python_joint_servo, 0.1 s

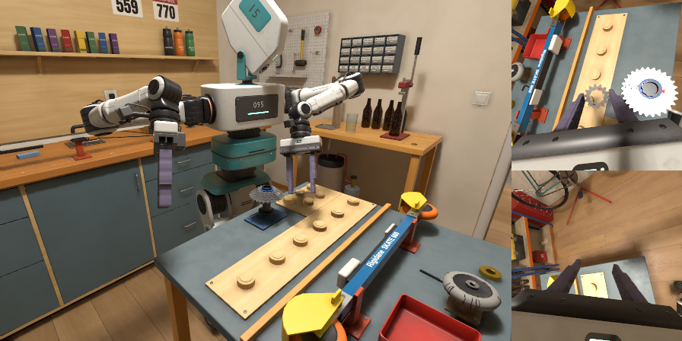R joints 89 83 -71 112 -108 91 -51, 475 -485 202, 43 -25 -87, -86 16 -48, 77. L joints 107 15 -105 108 -106 59 41, 478 -64 121, 42 -30 -85, -82 -54 -22, 59. Torso joints 362. Base. Camera 1025 -619 481, -77 53 -36, 57 82 0
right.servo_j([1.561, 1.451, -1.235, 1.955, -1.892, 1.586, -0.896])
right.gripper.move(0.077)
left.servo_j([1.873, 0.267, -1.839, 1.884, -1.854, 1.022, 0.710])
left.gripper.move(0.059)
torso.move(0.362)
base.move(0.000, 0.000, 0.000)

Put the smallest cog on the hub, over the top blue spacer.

left.servo_j([1.912, 0.250, -1.834, 1.906, -1.810, 1.015, 0.439])
left.gripper.move(0.049)
